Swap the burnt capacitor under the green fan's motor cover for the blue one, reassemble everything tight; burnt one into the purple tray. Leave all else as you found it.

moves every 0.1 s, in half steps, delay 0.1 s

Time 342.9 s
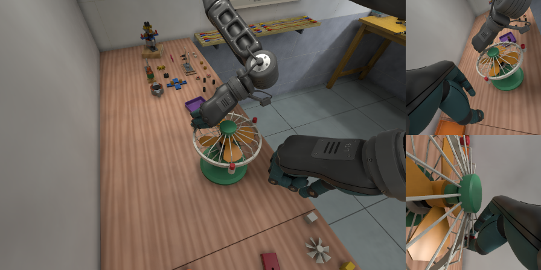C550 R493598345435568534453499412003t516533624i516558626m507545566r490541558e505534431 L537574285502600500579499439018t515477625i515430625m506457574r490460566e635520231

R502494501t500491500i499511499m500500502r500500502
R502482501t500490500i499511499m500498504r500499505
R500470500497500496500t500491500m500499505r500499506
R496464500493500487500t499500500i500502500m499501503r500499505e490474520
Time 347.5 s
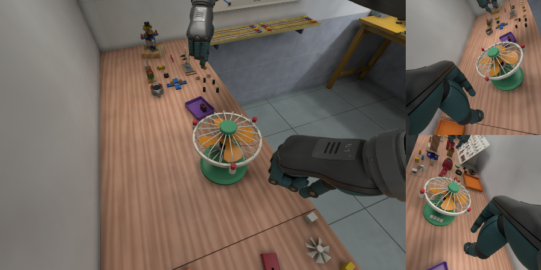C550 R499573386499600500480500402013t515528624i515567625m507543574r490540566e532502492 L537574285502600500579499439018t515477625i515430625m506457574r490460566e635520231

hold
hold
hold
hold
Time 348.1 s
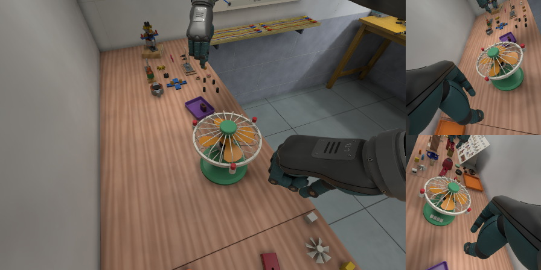C550 R499573386499600500480500402013t515528624i515567625m507543574r490540566e532502492 L537574285502600500579499439018t515477625i515430625m506457574r490460566e635520231

done
